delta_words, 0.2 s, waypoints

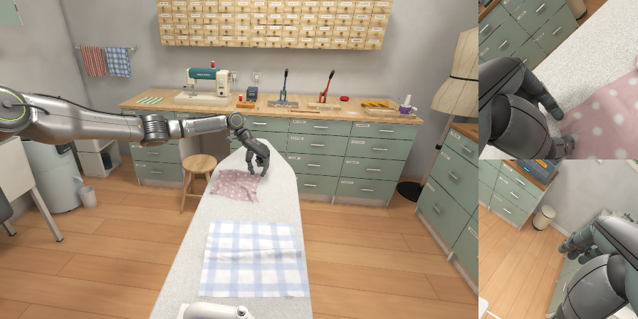R 51 -99 208, 0 100 0, 99 0 -14, 114, tips 18 -13 147, 25 124 148, 5 125 149, -15 125 145, -33 123 122. L 86 571 921, 1 100 -1, -95 1 33, 12, tips 18 -35 148, 18 -77 150, 7 -52 88, -12 -48 79, -26 -46 71. Camera 1469, 0 48 88, 100 -1 0

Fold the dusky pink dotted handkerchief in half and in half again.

R away 1 tipaway 0 L left 6 down 4 away 3 tipaway 0 close 7t500496500i501506499m500500500r500499499l500500500
